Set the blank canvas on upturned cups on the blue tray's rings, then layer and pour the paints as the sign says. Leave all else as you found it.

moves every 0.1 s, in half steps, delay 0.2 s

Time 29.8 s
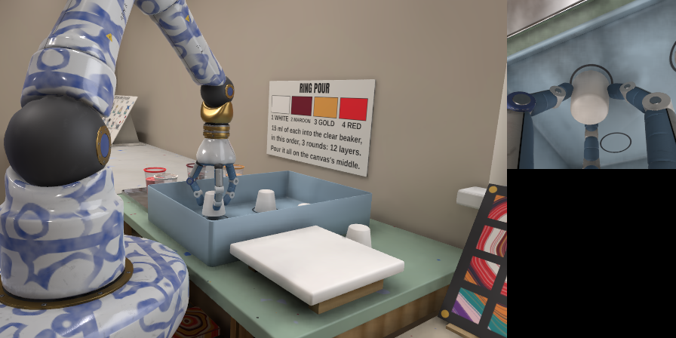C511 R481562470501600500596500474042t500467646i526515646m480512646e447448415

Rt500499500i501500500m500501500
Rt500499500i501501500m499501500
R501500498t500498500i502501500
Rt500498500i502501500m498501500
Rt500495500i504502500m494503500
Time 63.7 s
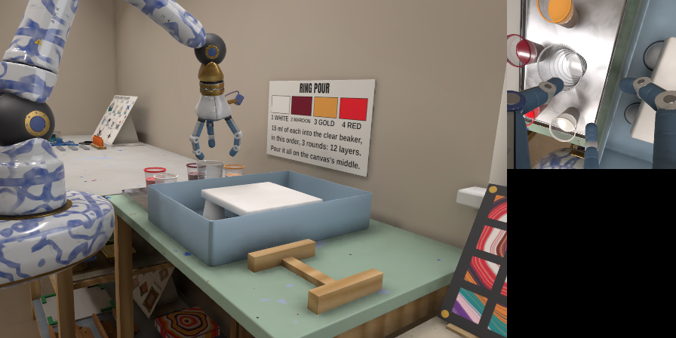C511 R476536503504597525532522408077t500454647i540523646m460523646e409437457

R454506493490464497500
R453506495490466497500
R453506495488466498500
R454508496488464498500
R453508495487464497500
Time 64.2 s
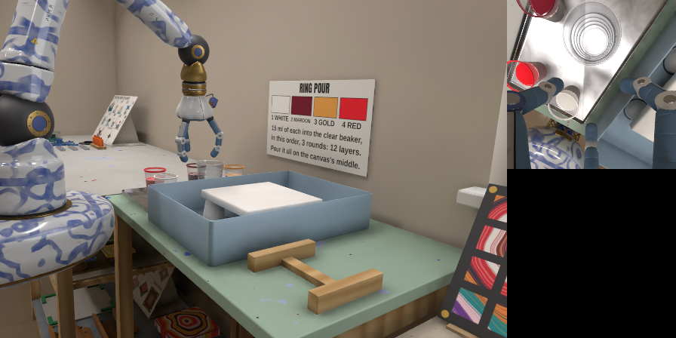C511 R463538502500599516560512421077t500454647i540523646m460523646e405435454

R453506495487464497500
R453506495488464498500
R458506494490468500500
R461506494490472500500
R471504497493480499500
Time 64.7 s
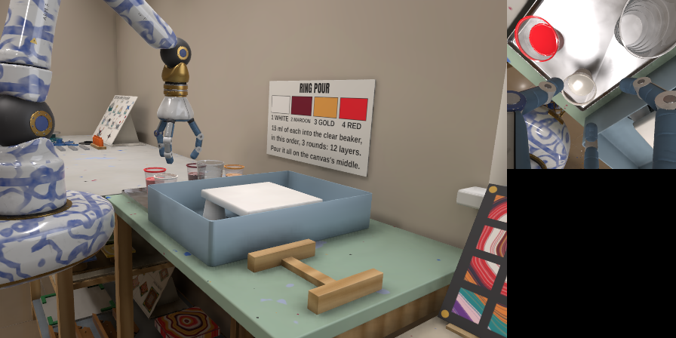C511 R451540500500600505583503444077t500454647i540523646m460523646e401434451

R483502499496486499500
R493500499
hold
hold
hold
